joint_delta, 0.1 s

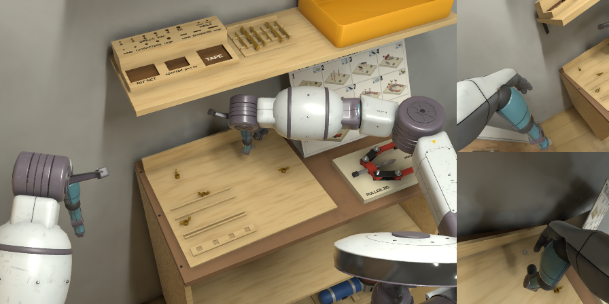R joints 135 22 -97 83 66 -101 110, 878 -59 54, -3 2 -100, 63 -78 -4, 21, tips 24 28 134, 25 84 135, 8 54 93. L joints 144 80 -70 106 87 -92 26, 643 495 317, 0 0 -100, -100 0 0, 119, tips 22 14 152, 30 -130 154, 6 -130 154. Torso joints 282. Base. Camera -136 444 1195, 64 -26 -72, -40 -92 -2

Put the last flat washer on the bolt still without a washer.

R499498498492498494507503t500497499i500499500m500501500 B500500500
